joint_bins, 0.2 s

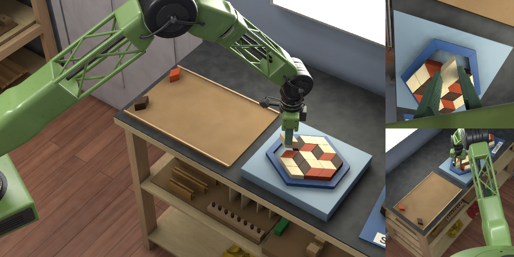R joints 17 53 86 0 41 22, 937 -267 97, 0 0 -100, 63 78 0, 31. Torso joints 708. Base. Camera 39 -1288 1485, 34 62 -70, 85 -52 -4

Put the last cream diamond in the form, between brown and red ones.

128 130 128 128 126 127 52 128 128 128 128
